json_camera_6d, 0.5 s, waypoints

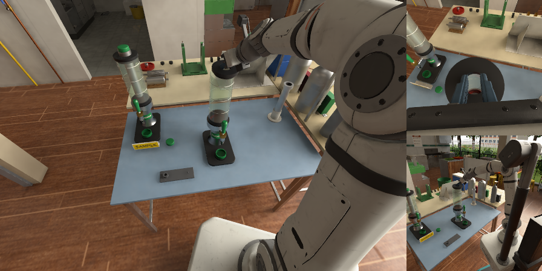R 88 -270 650, -34 -8 94, 88 -38 29, 21. Base. Camera 1544, 0 -65 -76
{"arm": {"position": [0.088, -0.270, 0.650], "rotation": [-0.330, -0.923, -0.197, 0.880, -0.376, 0.291], "gripper": 0.021}, "base": [0.000, 0.000, 0.000]}

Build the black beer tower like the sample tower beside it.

{"arm": {"position": [0.077, -0.267, 0.652], "rotation": [-0.318, -0.922, -0.222, 0.880, -0.374, 0.293], "gripper": 0.033}, "base": [0.000, 0.000, 0.000]}
